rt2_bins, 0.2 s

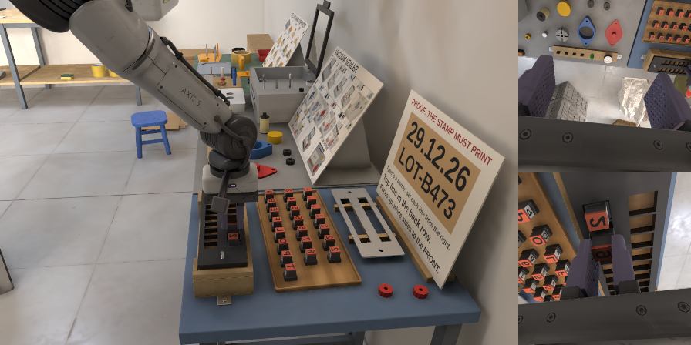R 243 -494 98, 0 0 -100, -100 -5 0, 17. L 444 -63 483, 0 0 -100, 0 -100 0, 94. Base. Camera 274 -1141 546, 3 88 -48, 100 -3 0

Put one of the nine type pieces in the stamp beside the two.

0 128 127 125 128 128 128 255 128 128 128 128 128 128 0 128 128 128
